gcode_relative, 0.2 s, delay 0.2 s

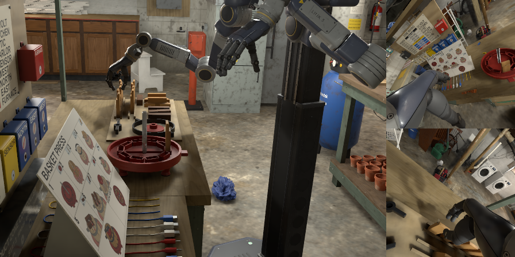R 483 -497 148, 0 1 -100, 94 -33 0, 24, tips 15 28 124, 24 66 126, 6 67 125, -10 40 66, -21 39 60. L 371 298 384, 0 0 -100, -100 0 0, 96, tips 15 12 123, 21 -106 124, 4 -106 125, -13 -107 122, -28 -104 102. Base. Camera 991 1280 621, -42 -84 -34, -90 43 4

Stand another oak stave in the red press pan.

T1 G91 G1 X-0.1 Y0.4 Z0.2 A0.0 B0.0 C0.0 S23.9
T2 G91 G1 X-0.1 Y0.5 Z-0.1
